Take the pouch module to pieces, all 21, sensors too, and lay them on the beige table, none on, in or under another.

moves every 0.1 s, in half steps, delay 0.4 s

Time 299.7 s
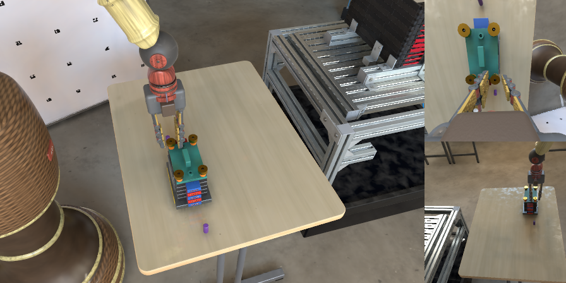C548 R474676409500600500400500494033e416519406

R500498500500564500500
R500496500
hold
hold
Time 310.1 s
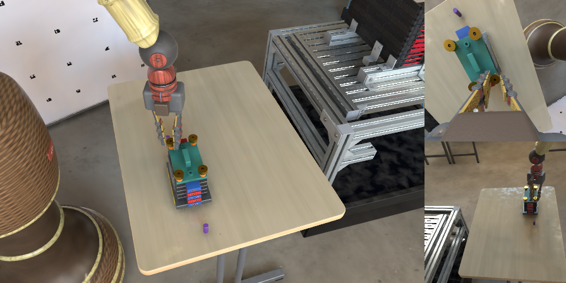C548 R474676409500600500401500489023e416519406

R500494500498390500500
R500494500500390500500
R500494500500392500500
R500494500498392500500
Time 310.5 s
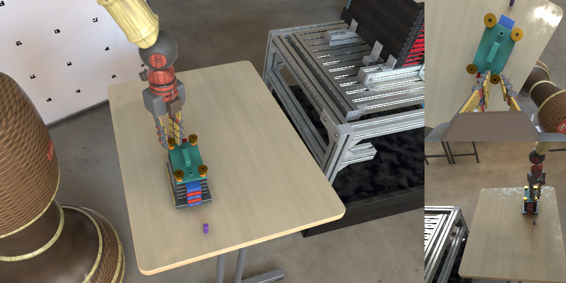C548 R474676409500600500440500420023e416519406

R498494502498390500500
R498494502500390500500
R498494502500392500500
R498494502500392500500
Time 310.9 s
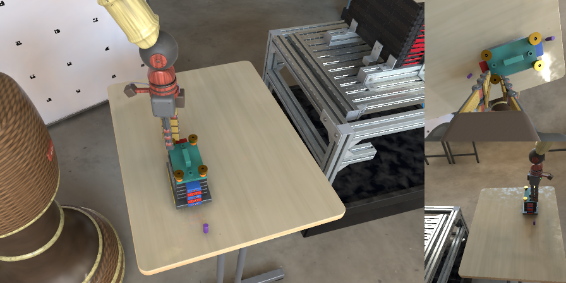C548 R474676408500600500518500402023e416519406

R498494502500390500500
R498494502500390500500
R496494500500392500500
R496494500500392500500
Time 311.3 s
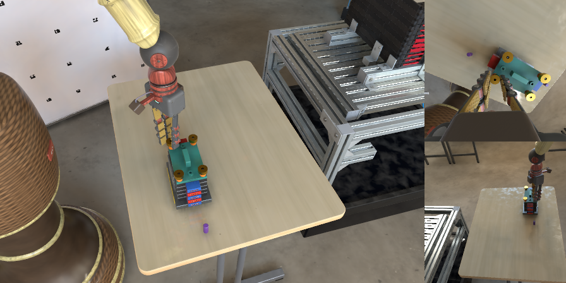C548 R474676408500600500584500446023e416518406

R496492500498390500500
R496492500498390500500
R496492500500398500500
R496496500500438500500
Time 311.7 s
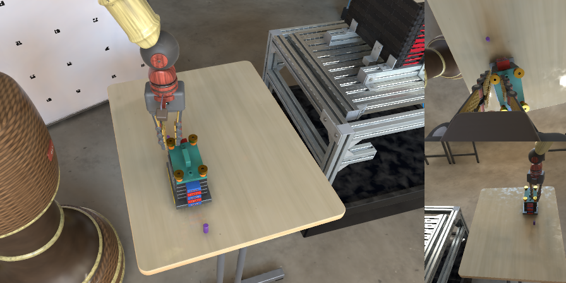C548 R474676409500600500597500525023e416518406

R498498498500478500500
hold
R498498498
R498496500
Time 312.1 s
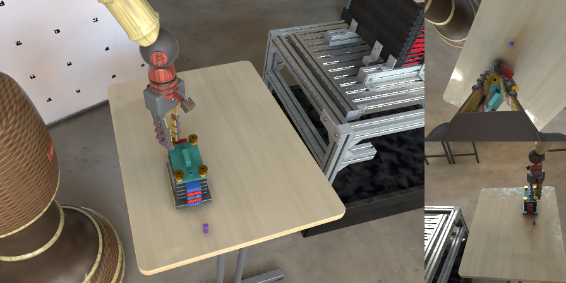C548 R474675409500600500560500580023e415518406

R498482500
R496468502500502500500
R490456519500514500500
R484454542500530500500
R477468571500540500500
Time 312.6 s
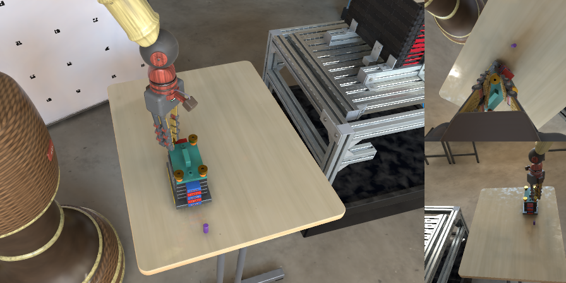C548 R474675409500600500558500581023e415517406

R469490590502544500500
R468514594502548500500
R469532590502552500500
R472554579504554502500
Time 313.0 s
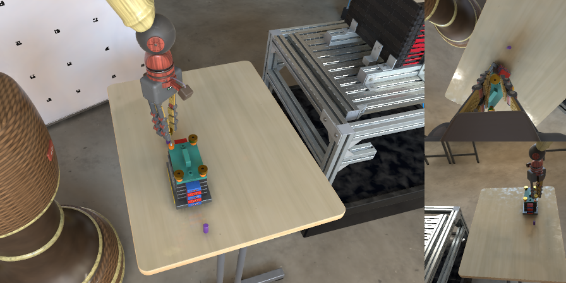C548 R472667415501600499570500571023e409512410

R477568567504554500500
R478578557504554500500
R481582550502554500500
R486586538502550500500
